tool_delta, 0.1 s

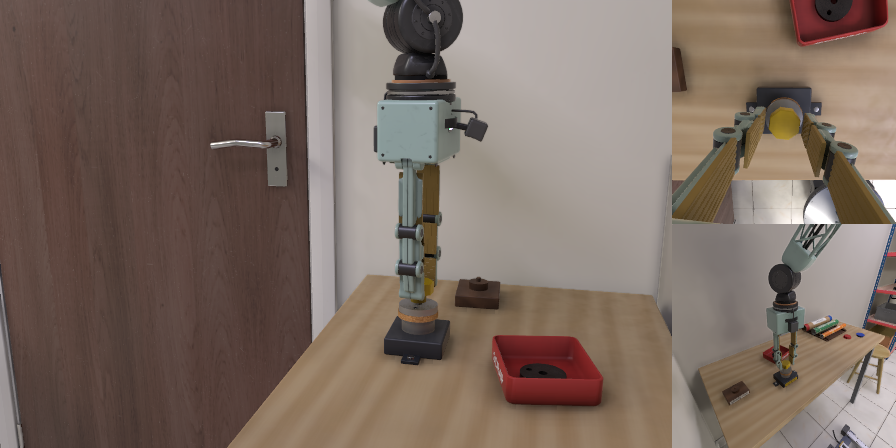R 111 287 906, 0 100 -1, -41 -1 -91, 51. Camera 391, 0 23 97, 100 1 0

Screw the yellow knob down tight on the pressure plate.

R500500500500500501480
